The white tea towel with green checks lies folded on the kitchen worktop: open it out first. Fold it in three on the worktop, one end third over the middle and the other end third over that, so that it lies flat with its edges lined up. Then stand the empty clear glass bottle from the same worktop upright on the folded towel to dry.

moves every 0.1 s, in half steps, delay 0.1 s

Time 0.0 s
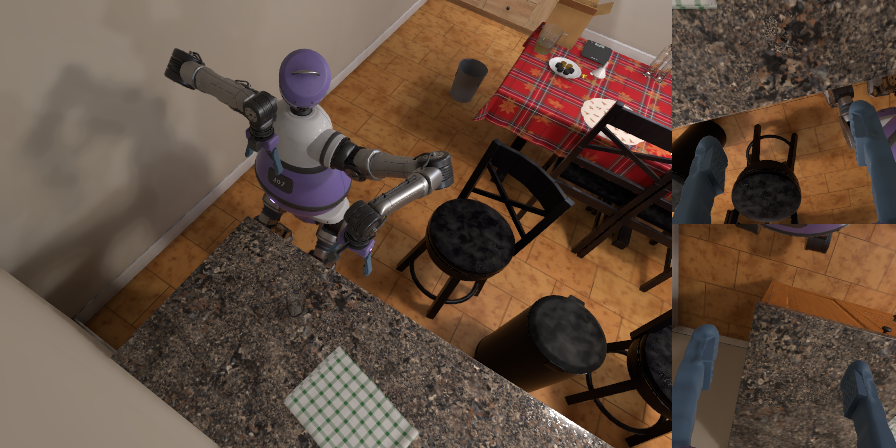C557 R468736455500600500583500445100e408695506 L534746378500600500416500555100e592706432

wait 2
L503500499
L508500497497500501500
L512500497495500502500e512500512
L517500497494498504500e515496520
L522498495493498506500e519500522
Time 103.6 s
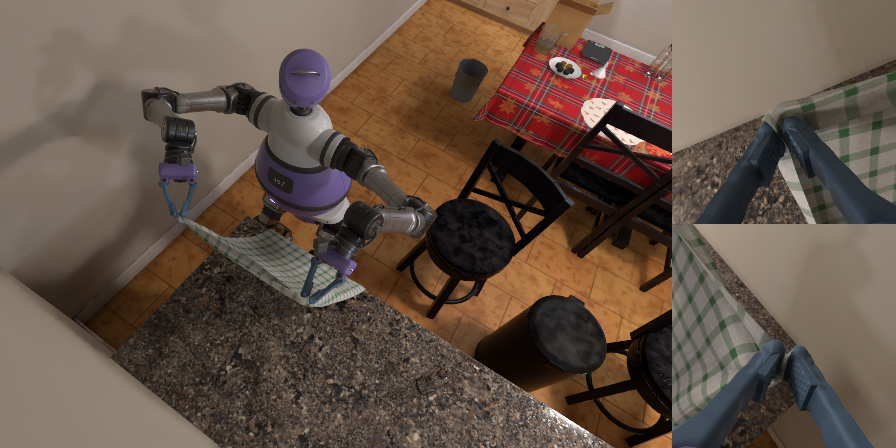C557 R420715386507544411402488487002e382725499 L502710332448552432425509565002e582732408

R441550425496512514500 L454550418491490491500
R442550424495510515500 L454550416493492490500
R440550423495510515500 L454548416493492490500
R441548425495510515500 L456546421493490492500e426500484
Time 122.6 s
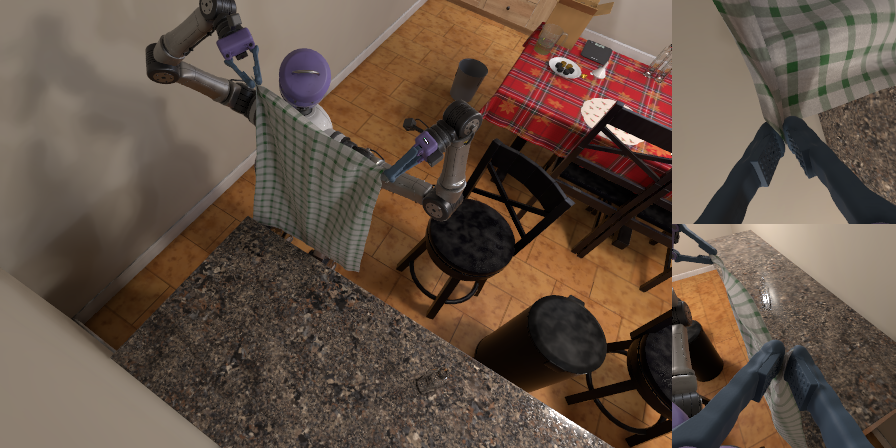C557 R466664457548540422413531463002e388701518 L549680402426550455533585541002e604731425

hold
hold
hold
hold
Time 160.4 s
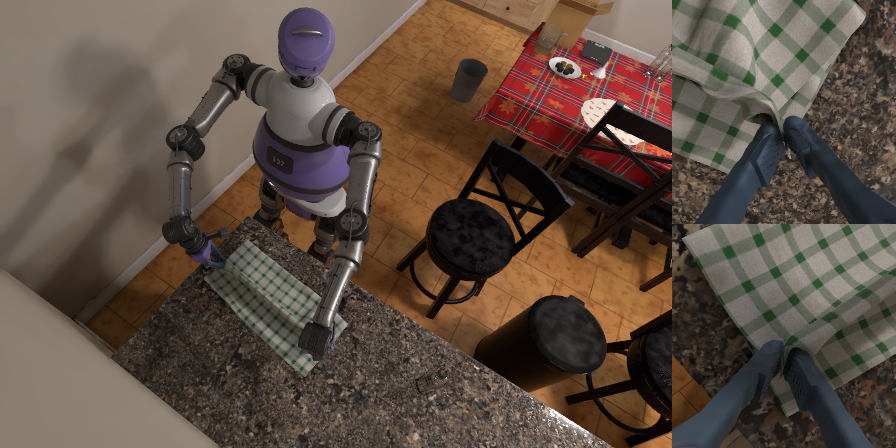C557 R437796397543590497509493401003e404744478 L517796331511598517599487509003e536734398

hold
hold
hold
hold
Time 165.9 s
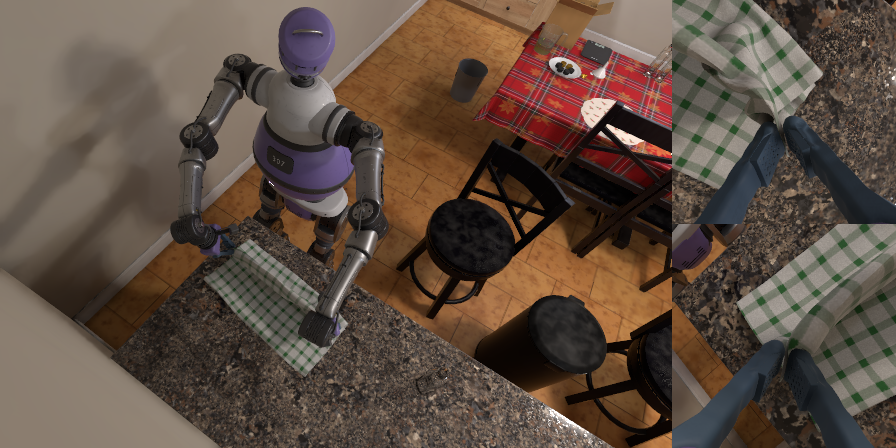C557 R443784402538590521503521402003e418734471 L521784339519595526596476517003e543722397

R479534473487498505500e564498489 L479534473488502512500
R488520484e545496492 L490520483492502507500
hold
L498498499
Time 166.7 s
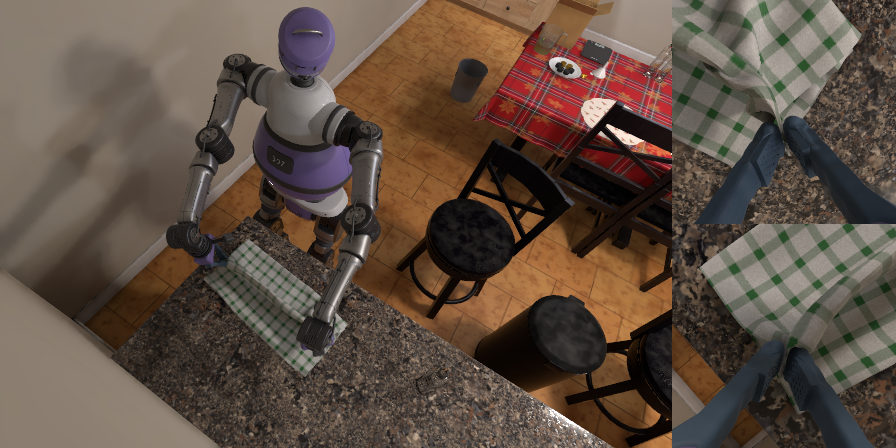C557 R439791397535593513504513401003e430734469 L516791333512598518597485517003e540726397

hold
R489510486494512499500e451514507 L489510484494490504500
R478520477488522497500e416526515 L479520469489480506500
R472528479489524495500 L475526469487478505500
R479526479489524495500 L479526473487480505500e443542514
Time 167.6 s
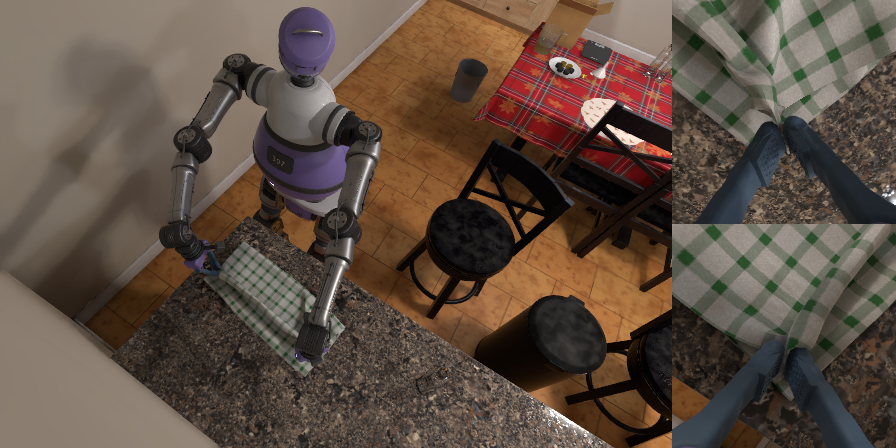C557 R433799391539592492479501402003e410742475 L510800325503600506592494540003e530735399

R494522493492514499500 L497522492492488503500
hold
L500502500
hold
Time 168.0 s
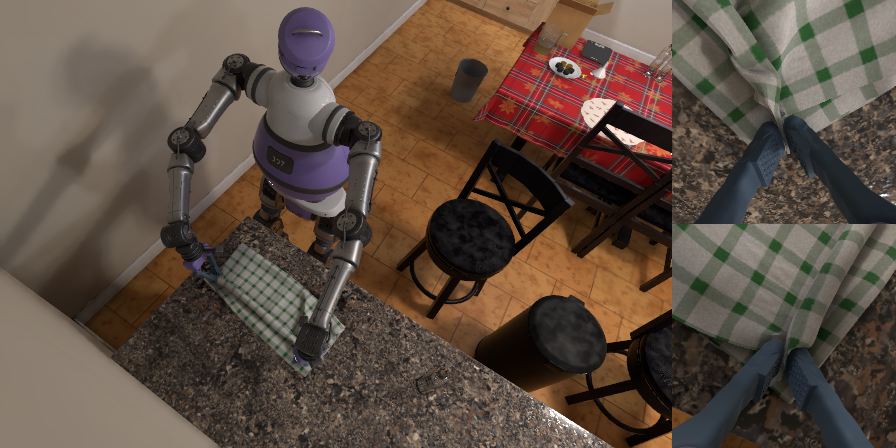C557 R432804389539591483469495405003e404746478 L509804324500600500588500548003e535734398

R500500500
hold
R505494504504502502500 L505492504499498497500
R512480516510502507500 L515478515497496492500
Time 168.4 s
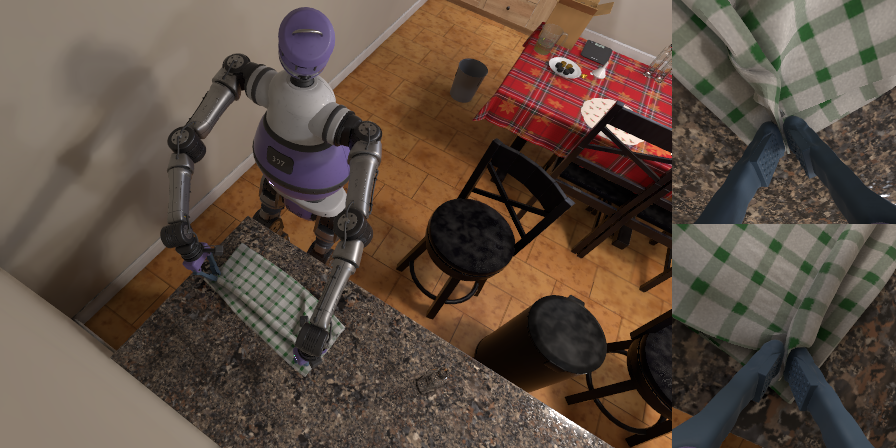C557 R432803389538591484469496405003e404746478 L509804324501600500588499548003e538733397

R520468524514502513500 L522468525497496488500
R524462530516502514500 L527464532496496485500
R528456536521502516500 L533456539496494480500
R533448543526504520500 L539446546495494478500e561452505
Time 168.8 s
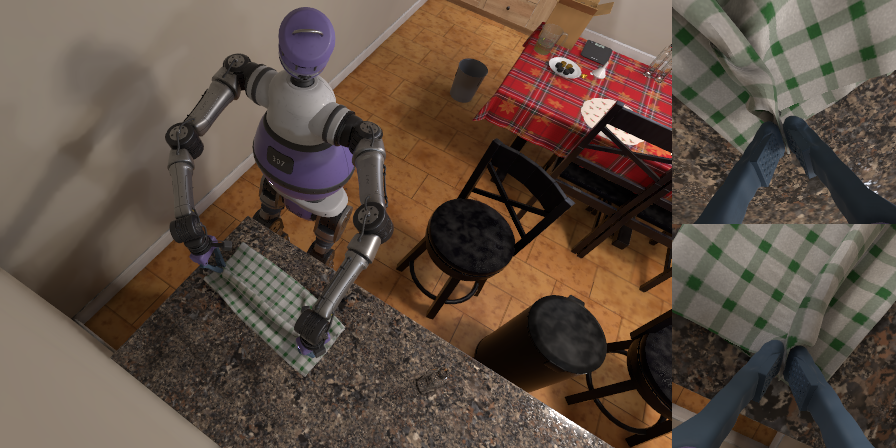C557 R436797395530595493467503406003e403742477 L514797330511599497586492551003e548724397

R540444547528504521500 L541444551494494475500e561464510
R541446549530504522500 L542446552494492475500e554472511
R541448551530504522500 L542448552494492475500e543466513
R542450552528504521500 L544450553494492473500e537466515
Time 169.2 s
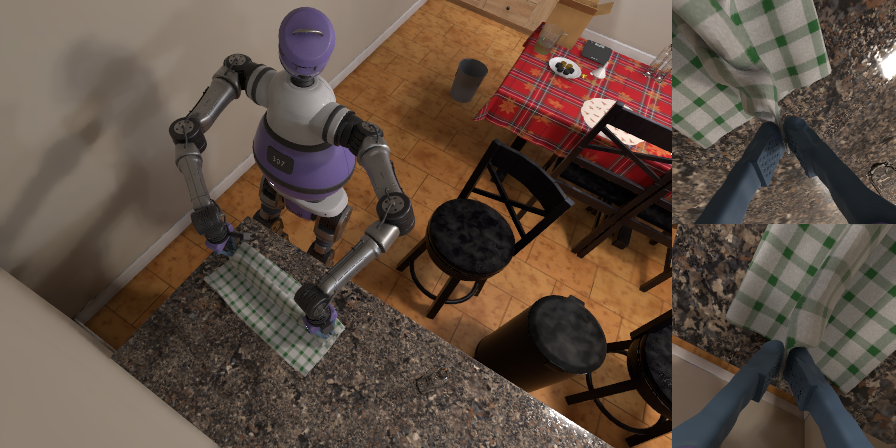C557 R446783407512598515462519410003e410731473 L524783342531595492579479557003e564712400

R543452555528504521500 L545450555494492473500e533468515
R545456555530504522500 L547454556494492473500
R547460556530504522500e553456489 L547458556494492473500
R548462559530504522500e554448491 L549462557494492473500
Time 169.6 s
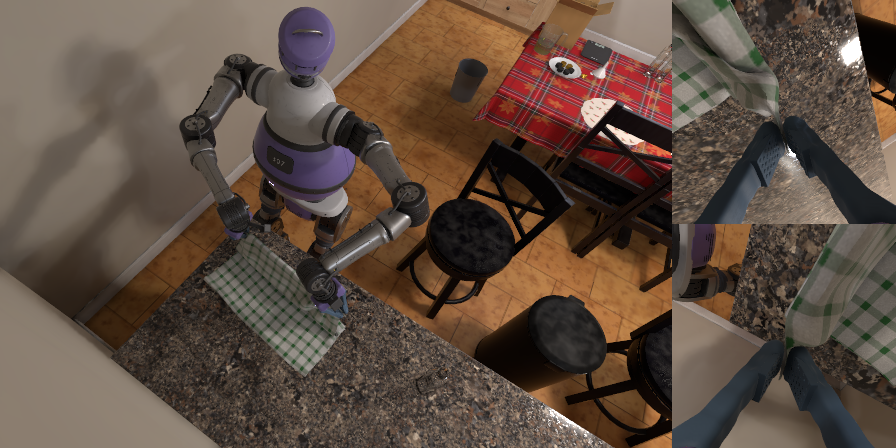C557 R456773419497593535455530416003e421723470 L534773354549587489571468563003e572706403

R549466561528504521500e554460491 L552466560494492473500
R546472558525504518500e548466495 L547470556495492476500
R528484536517502512500e533474499 L528482535498494484500
R508494512e511492500
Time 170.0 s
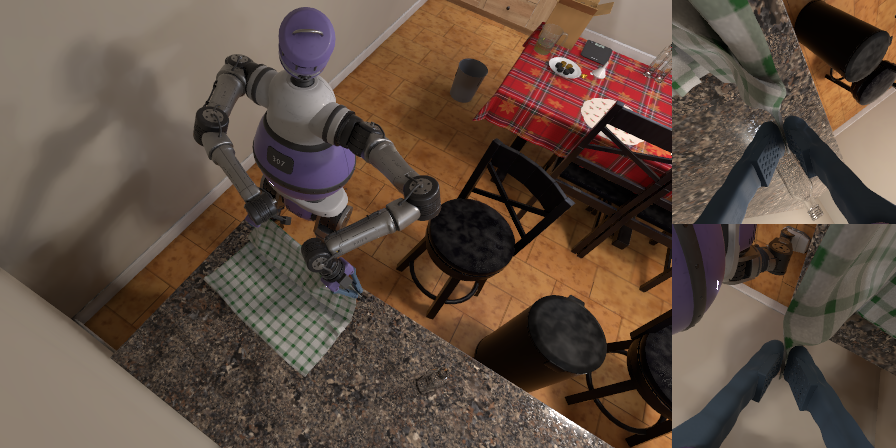C557 R465767430485585551448537423003e430715469 L544767365562578488562461568003e579704406

Re500502500
hold
hold
hold
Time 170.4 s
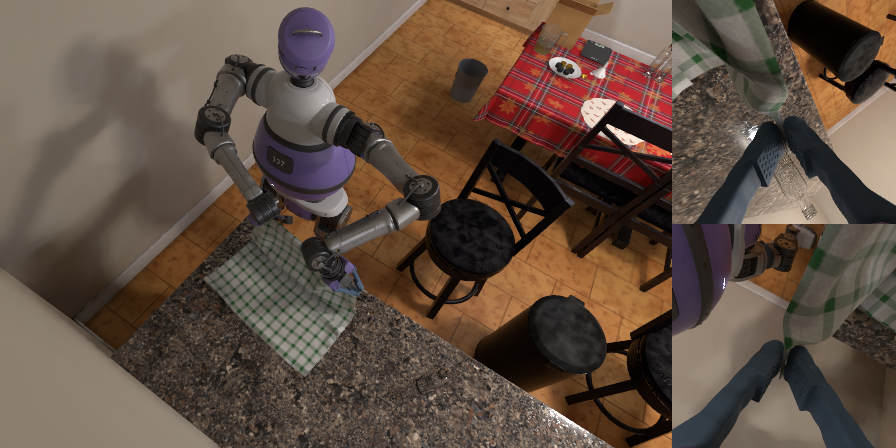C557 R465767430485584552448538423003e430715469 L544767365563577489562460568003e578704406

L500500500
hold
hold
hold
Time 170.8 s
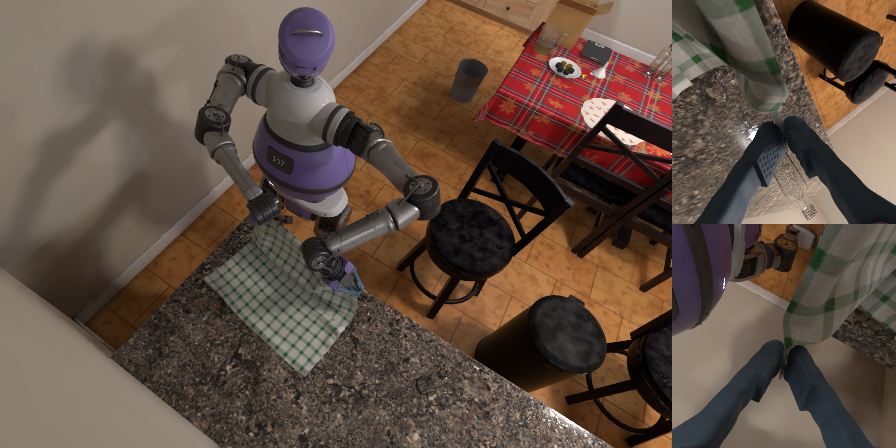C557 R465767430485584552448538423003e430715469 L544767365563577489562460568003e578704406

hold
hold
hold
R497500503 L506500496
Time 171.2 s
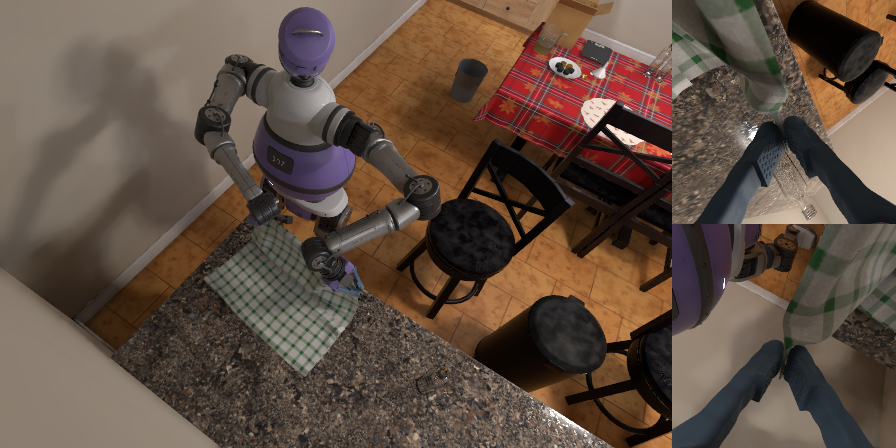C557 R465767430485584552448538423003e430715469 L544767365563577489562460568003e578704406

R493500506 L510500493
L507500494
R497500501
hold
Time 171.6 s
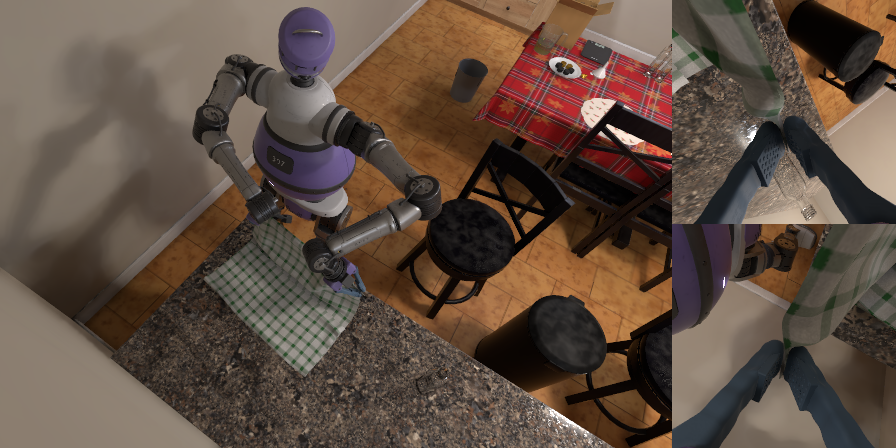C557 R464767431485585551448538423003e429715470 L545767365563577489562460568003e579704406

hold
hold
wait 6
R479506478493488497500 L481508478507510494500
R463514455486474492500 L462514457514520489500
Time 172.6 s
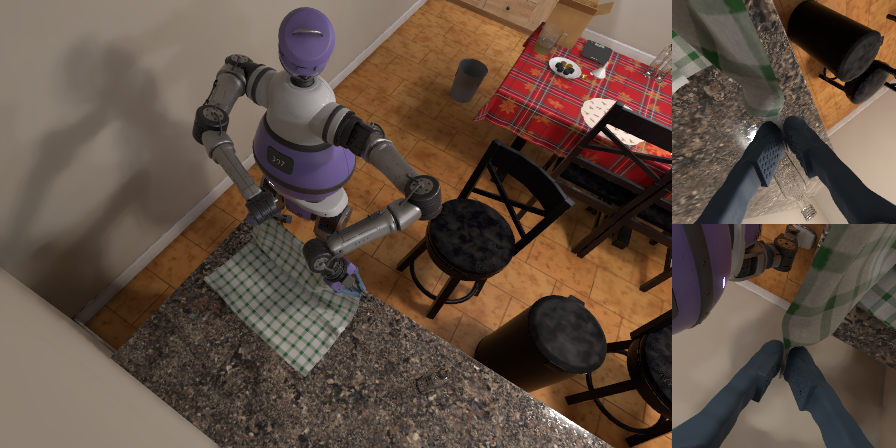C557 R464767431486585551448538423003e429715470 L545767365563577489562460568003e579704406

R456520447485470489500 L456518447516524488500
R457522450483470488500 L458522448517524490500
R460524452481468489500 L460524452517524490500
R462528452481468489500 L460528453516526489500
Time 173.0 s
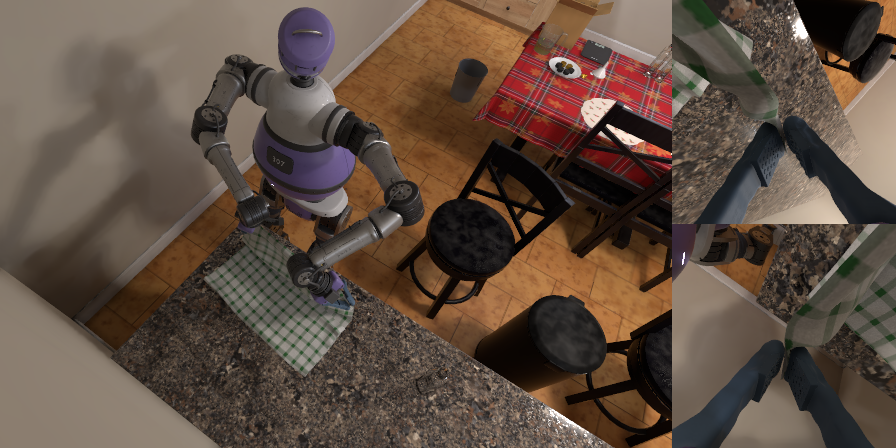C557 R455771419483592536471531409003e426716470 L535772353567573488568445549003e560707400

R461534454483468490500 L459534451516526489500e425524486
R463538455483468490500 L460538452516524489500e422528489
R464540458481470489500 L461540454516524489500
R466542458483472490500 L462542457513524490500
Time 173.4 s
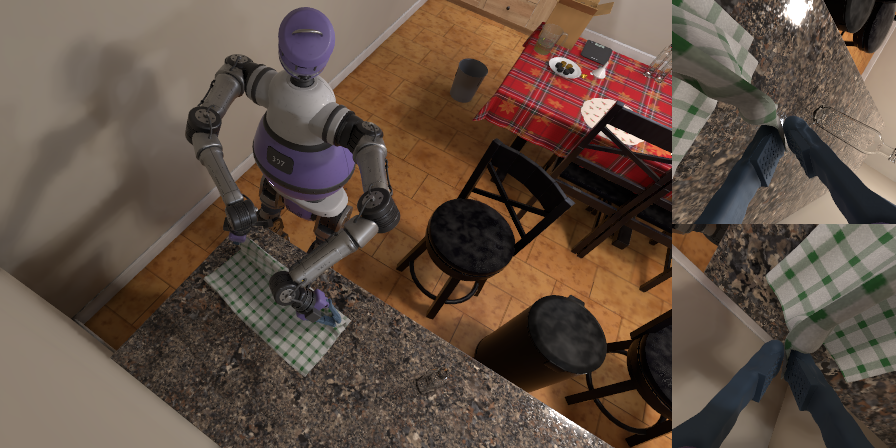C557 R448778411484596522493521403003e422718470 L527778344570570485570436531003e547711398

R466544458488480492500 L464544458507518494500e444558497
R468548459494490495500 L468548459499510497500
R470552460495496498500 L470552460494506499500
R471552463496498498500 L470552465491506500500
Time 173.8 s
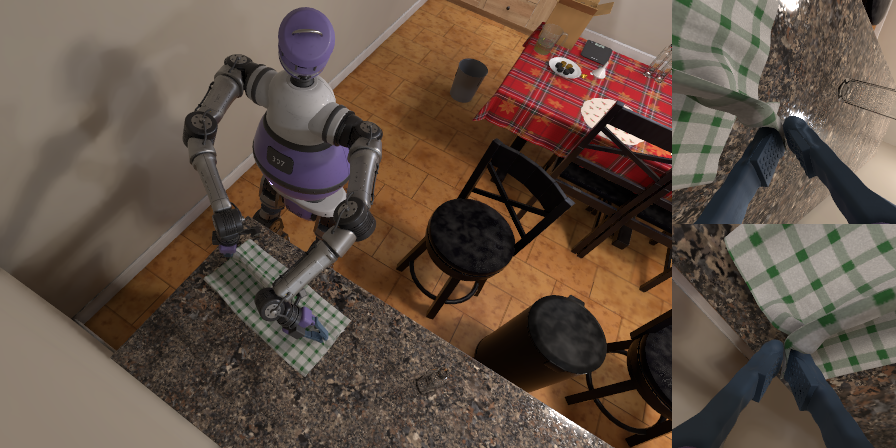C557 R441787402488599511508512401003e420724470 L519788335572567481570431518003e533723398

R478550470496498498500 L477550474491504500500
R487548479e540552498 L485548485494504499500
R492546488497500501500e526558505 L491546491494504499500
R495544498498502499500e508544506 L494542495494504499500
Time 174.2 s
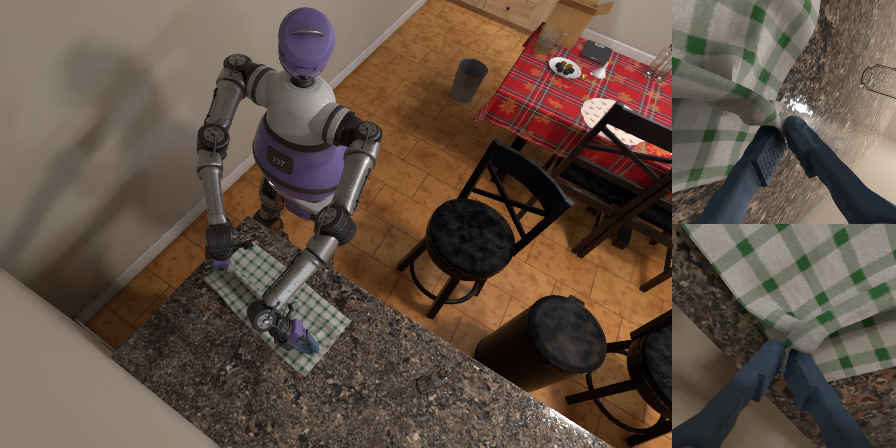C557 R437798395489599509510510401003e429734469 L514799329571566476570431520003e522735401

R496526498 L496524498
R498508499 L500508500
L501500498499500502500
hold
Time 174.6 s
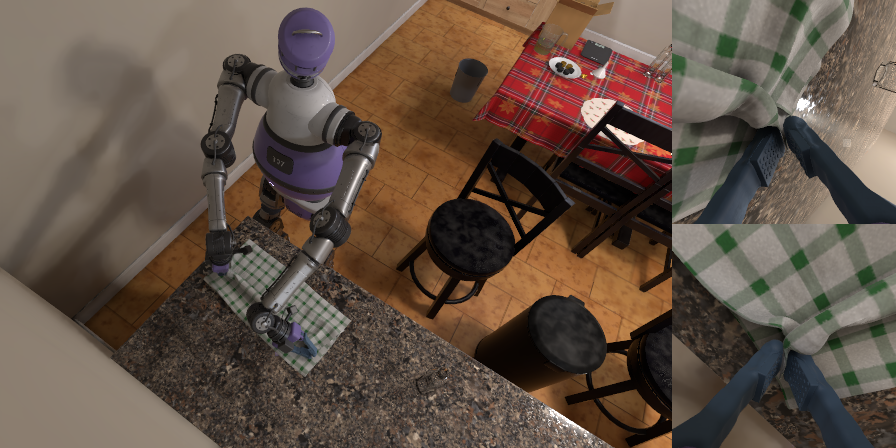C557 R436804395490599509509509401003e431740469 L513805328571565473570432521003e520739402

L500500500
hold
R500500500
hold
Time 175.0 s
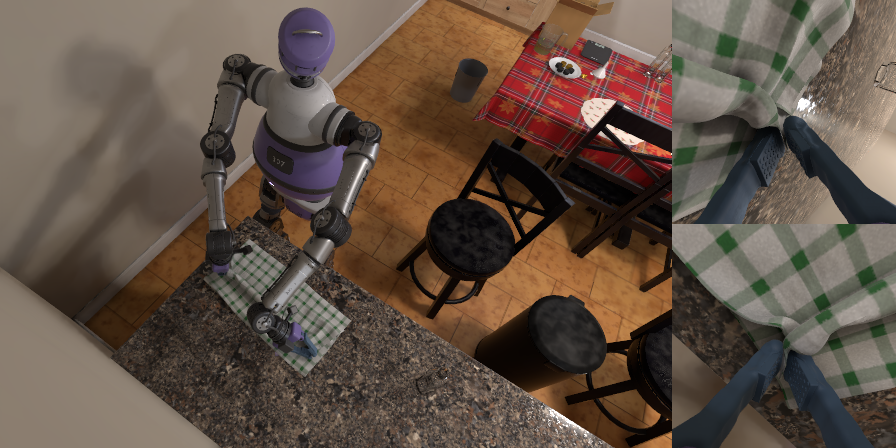C557 R436804395490599508509509401003e431740469 L513805328571565473570432521003e520739402

hold
R508488506500512500500 L510488511497488507500
R516476514498526499500 L519476522493474515500
R518472519496532500500 L523470526492470518500
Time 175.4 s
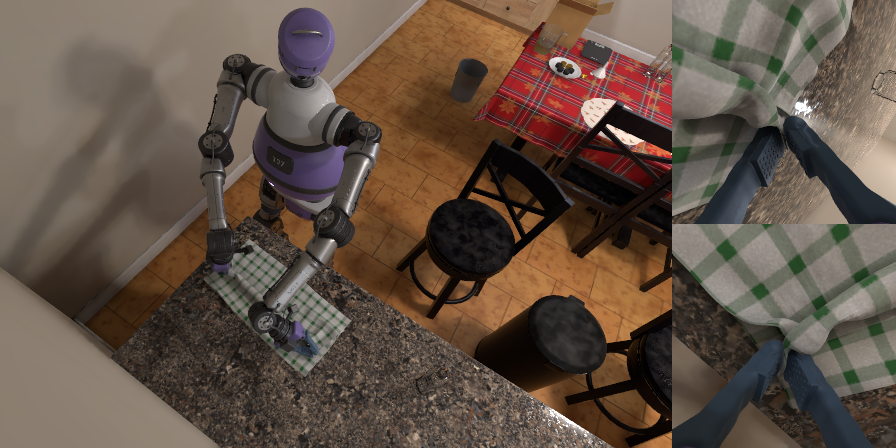C557 R438802396491599509499509400003e427739470 L515802331569568477572437529003e525735400

R518474523496532500500 L523472528492470518500
R520476524498532499500 L523476528494470519500
R520478524498532499500 L523480528494470517500
R521484527498532499500 L524482529493470516500
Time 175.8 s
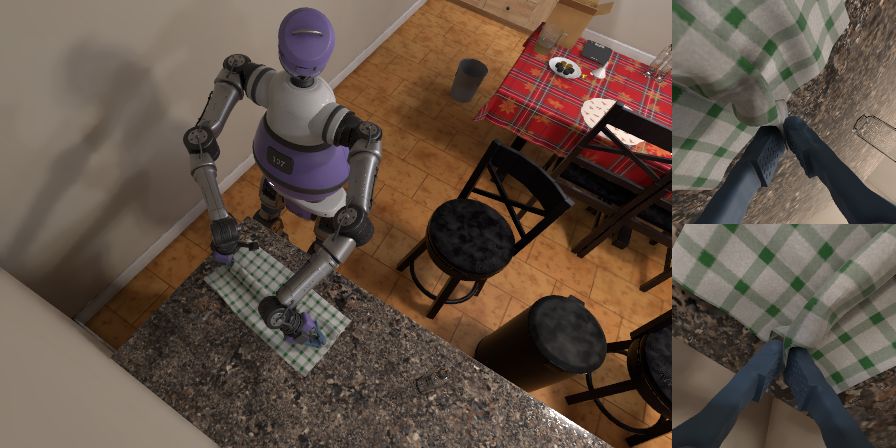C557 R441797401492599508478506403003e418738471 L519797336564576487571448547003e535729397

R523488528498532499500 L524486530493470516500
R524492529498532499500 L525492531494470519500
R525494531498532499500 L525496531494470519500
R525498531498532499500 L527496532493468516500
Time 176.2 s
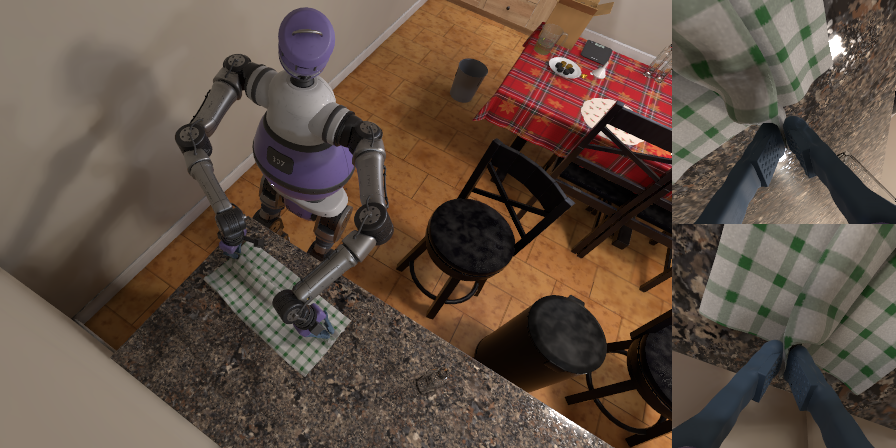C557 R446794407494600507455504411003e412738473 L525795343555583496565461565003e549724397

R525498531496532498500 L526498534494468517500
R527498532496532498500 L525498531494470517500
R526498534498532499500 L526498529493470516500
R526498534498532499500 L527498532492470518500
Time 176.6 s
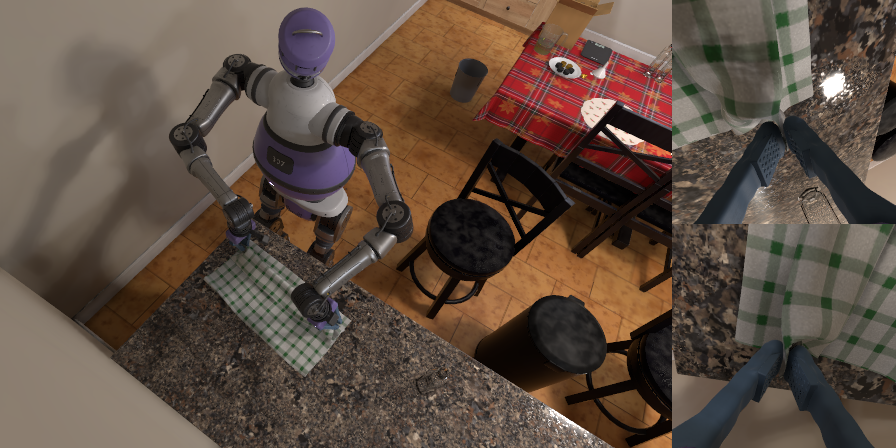C557 R452794414497600505434502424003e407740475 L531794350544590503552472581003e563723398

R525500531498532499500 L527500532494472519500
R525500531498532499500 L525500531494472517500
R525500531498532499500e492518507 L525500531493470516500
R525504531498532499500 L525502531493470516500
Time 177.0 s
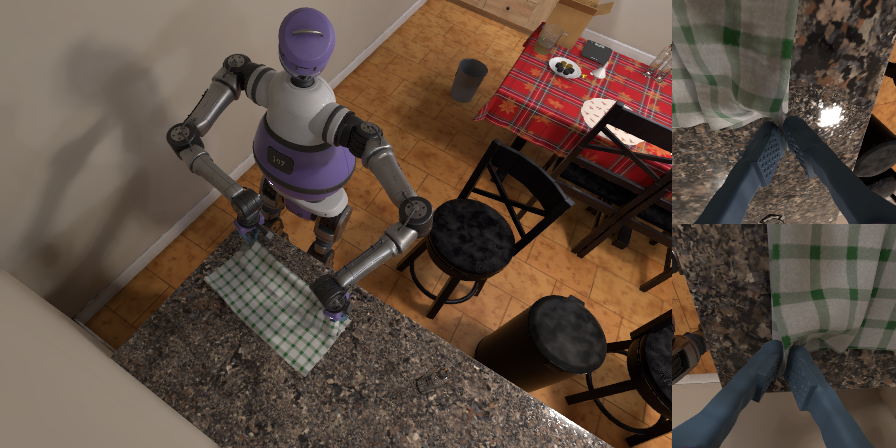C557 R458794421498600504418501443003e404742477 L537794357530595505535484592003e578723403

R525506531498532499500 L525506531494470519500
R526508529498532499500 L526510529494470519500
R526512529498530499500 L526512529493470516500
R524514530498530499500 L525512531493470516500
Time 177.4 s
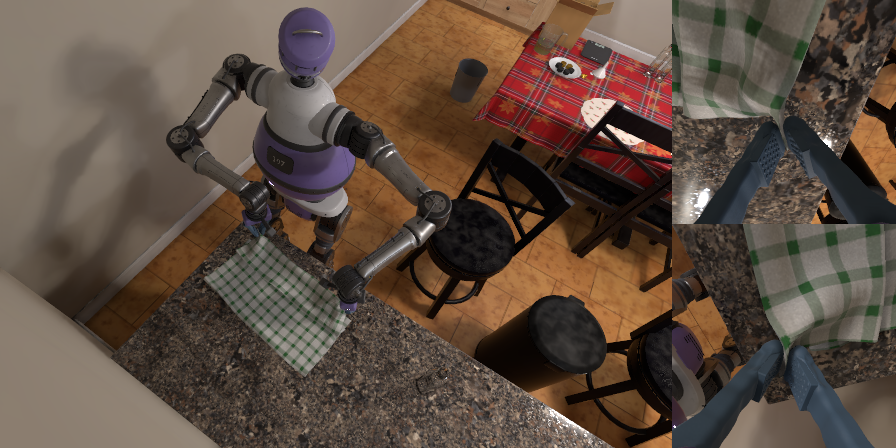C557 R464795428500600502407500464003e403745478 L542795364515599505515493599003e593724410

R524516530496532498500 L524514529493470516500
R521520527498530499500 L522520525494474517500
R515524520498524499500 L518524519495478515500
R506530507498514499500 L508532506497486507500
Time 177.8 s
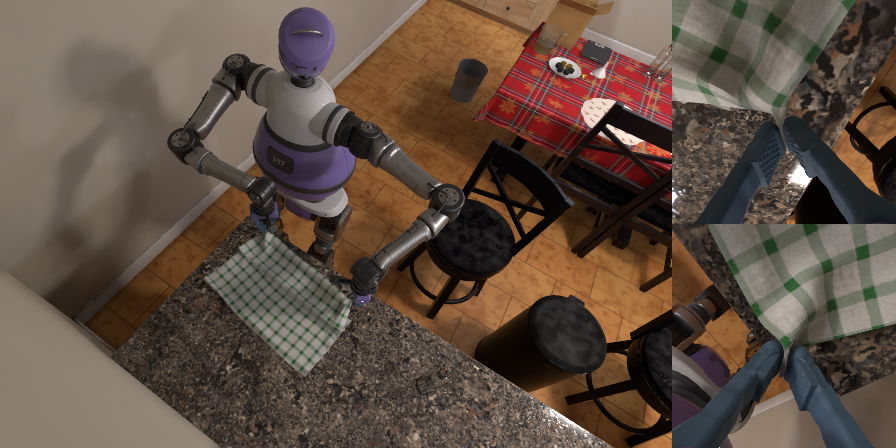C557 R469799434501600500401501486003e403750479 L547799370502600501494499600002e605727419

R494534495 L498536495
R485530485 L488530484
R482522481 L485520480
R490510489 L490510489
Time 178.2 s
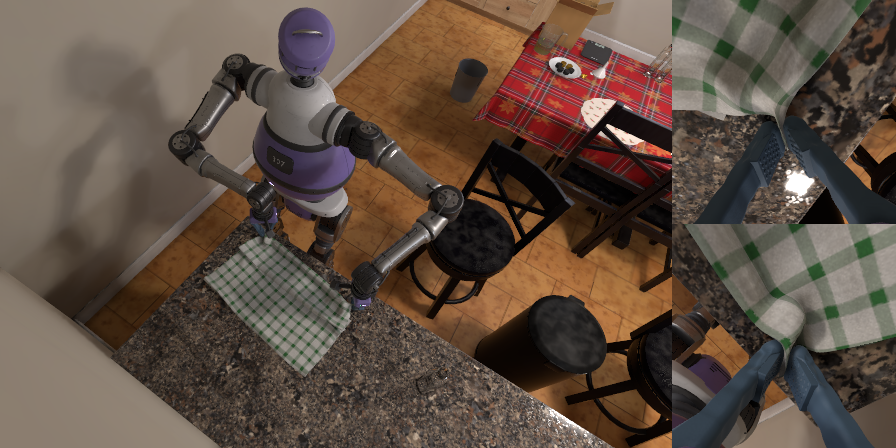C557 R467806432501600500400501490003e402753481 L546806368500600500490500599003e603728418

L497502497
hold
hold
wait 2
R503502503 L503502503
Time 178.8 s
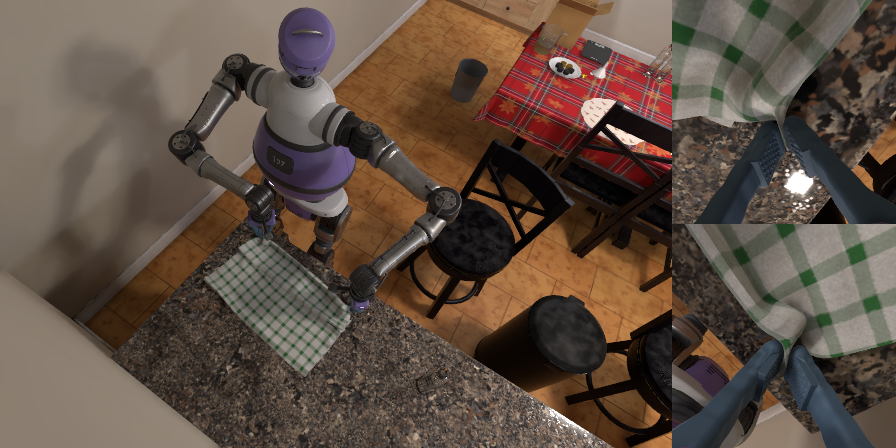C557 R466807432501600500400501490003e402753481 L546806367500600500490500600002e603728418

R504504506499500502511 L504506506500500500511
R505504504499502502500
R502502501500502500525 L502502501500502500525
hold
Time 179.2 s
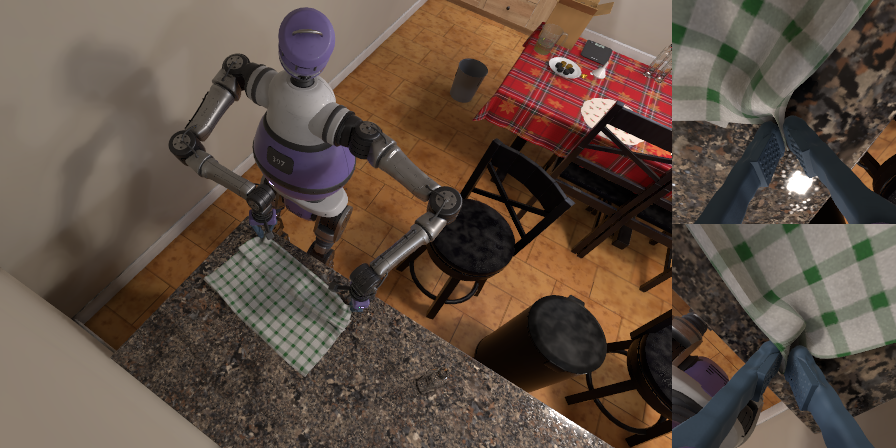C557 R467807433500600499400500491011e403753481 L546807368500600500490500600006e603729418

R500500500500500500514 L500500500500498500516
L500498500500498500500
R500496500 L500496500500502500500
R498478499 L500476500
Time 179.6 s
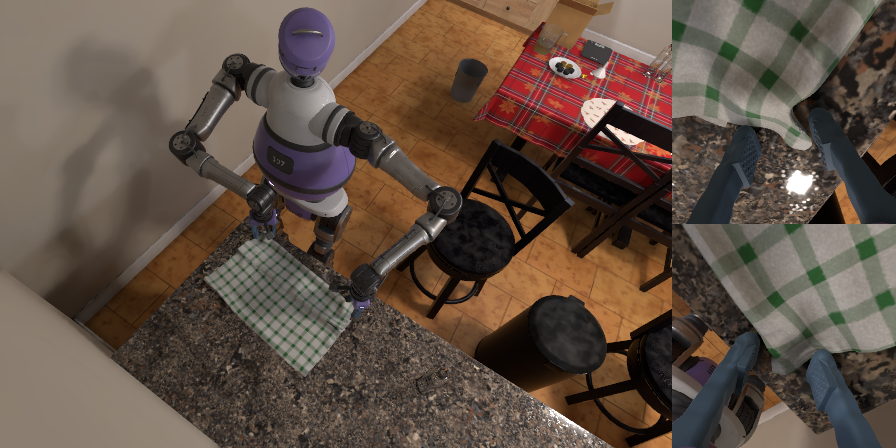C557 R467807433500600499400500491042e403753481 L546807368500600500490500599042e604729418

R500454500 L500454500500498500500
R499436502 L500436500
R500430500500492500500 L500432500500506500500
R500456500502456501500 L500456500500544500500
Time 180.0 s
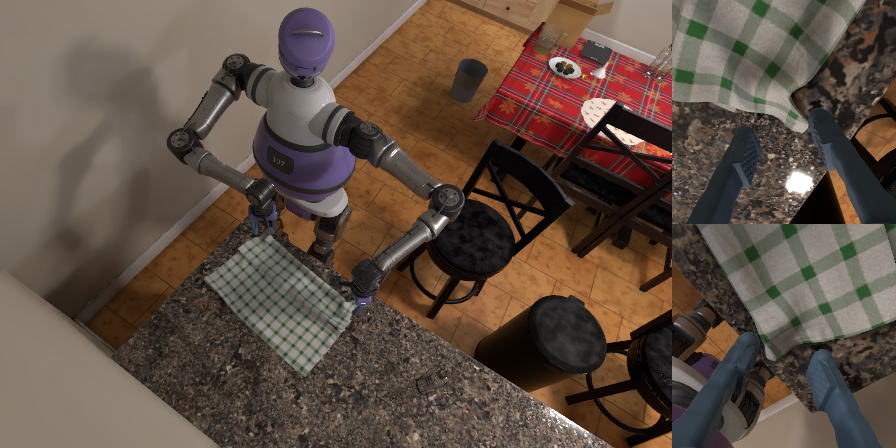C557 R467798433500600499400500491042e402749480 L546798368500600500490500599042e605728420

R500486500502416501500 L500486500500582500500e499494502
R500500500500400500500 L500500500500600500500e497494501
R500502500500398500500 L498500499500602500500
R500500500500398500500 L500500500500602500500
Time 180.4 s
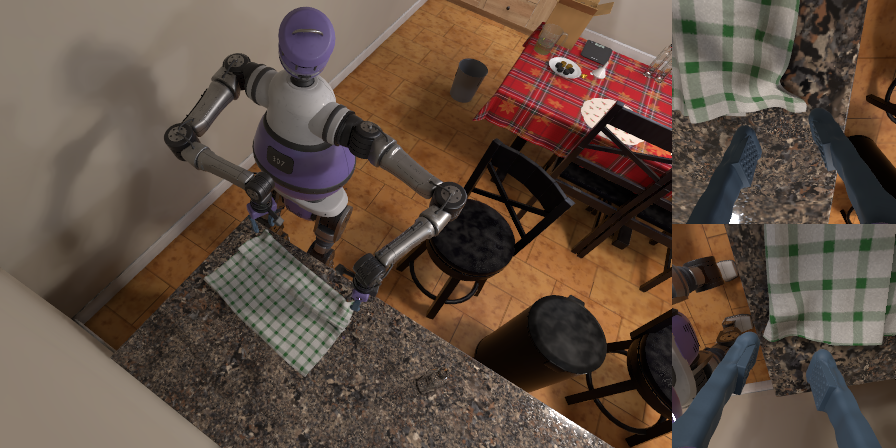C557 R467792433500600500418500442042e401744479 L546792368500600500541500591042e606726421

R501498498500398500500 L500500500500604500500
R500500500500398500500e501494498 L500502500500604500500
R500500500500404500500 L500500500500596500500
R500500500500440500500 L500500500500558500500
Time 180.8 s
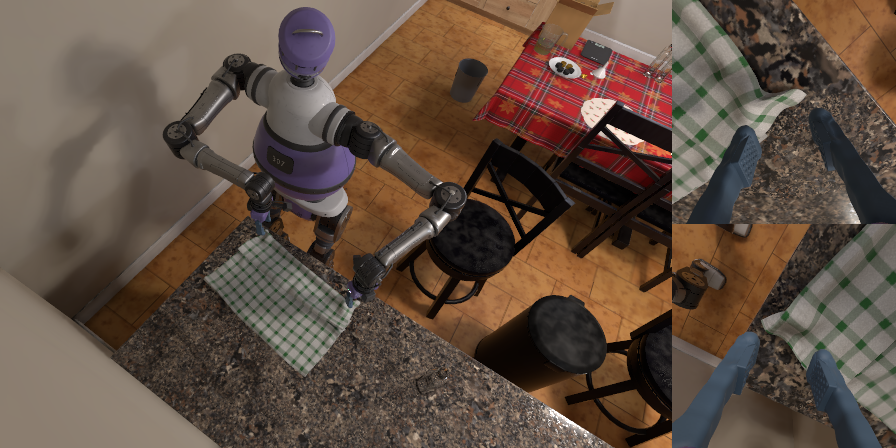C557 R467792433500600500492500400042e401741478 L546792368500600500596500527042e606727420

L500500500500520500500
R500502500500496500500
hold
hold
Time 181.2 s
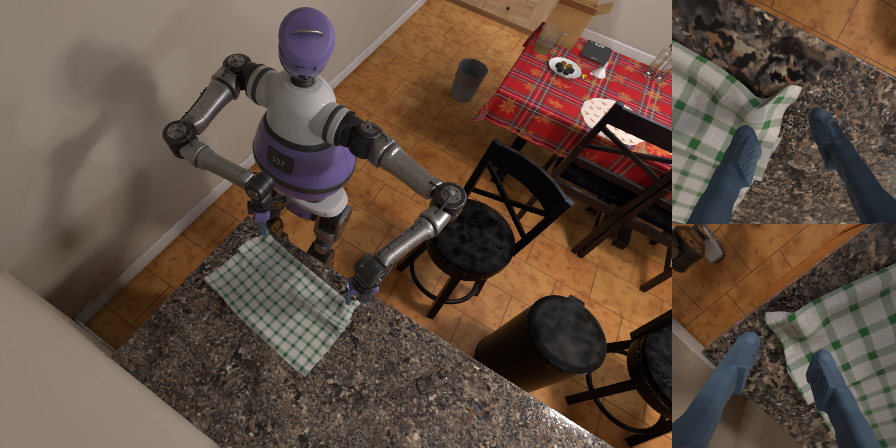C557 R467792433500600500510500401042e401740478 L546792368500600500600500510042e606727420

R502508496486502498500 L497508503500500515500
R505516494470502498503 L492518507498500530500
R507516494464500497500 L493520510496500533500
R508516493465500495500 L491516509496500533503
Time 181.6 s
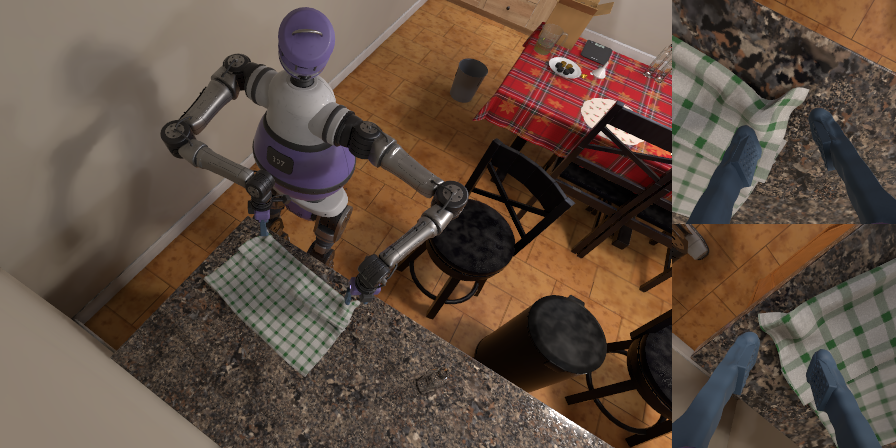C557 R467794432501599489509489401043e399742480 L545794369489599500599511510042e609728424

R506518492467500496500 L490516508497500536500
R506520492469500497500 L492518507496500533500
R507524494477500498500 L496526505497498525500
R503528497486500498500 L497530503498498514500
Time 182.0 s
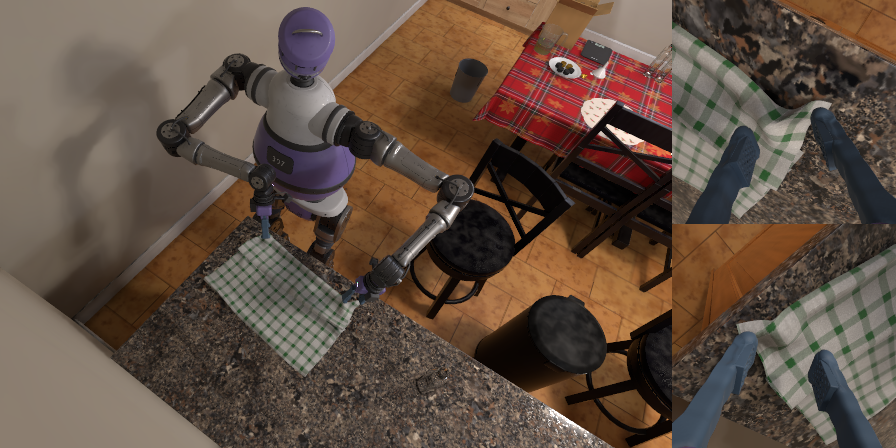C557 R469798430504593464509464407045e394745483 L543798371464593497593536509045e615729431

R501526498 L499528502499500506500
R498520499 L502518501
R494512504 L506510501
R486504507 L513504501
